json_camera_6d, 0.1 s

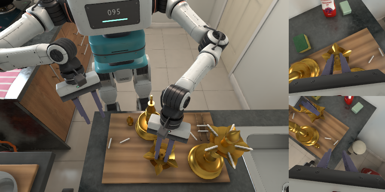R -186 79 595, 17 80 58, -87 39 -28, 46. L 63 221 579, -10 84 53, -95 -23 19, 23. Base. Camera 675, -1 -59 -81
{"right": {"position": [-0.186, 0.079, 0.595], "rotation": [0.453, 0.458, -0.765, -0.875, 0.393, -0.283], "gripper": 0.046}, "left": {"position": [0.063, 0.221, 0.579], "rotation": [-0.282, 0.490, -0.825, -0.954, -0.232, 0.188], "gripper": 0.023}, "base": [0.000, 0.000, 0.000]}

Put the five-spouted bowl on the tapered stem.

{"right": {"position": [-0.186, 0.079, 0.595], "rotation": [0.453, 0.458, -0.765, -0.875, 0.393, -0.283], "gripper": 0.046}, "left": {"position": [0.072, 0.179, 0.553], "rotation": [-0.263, 0.494, -0.828, -0.960, -0.217, 0.176], "gripper": 0.000}, "base": [0.000, 0.000, 0.000]}
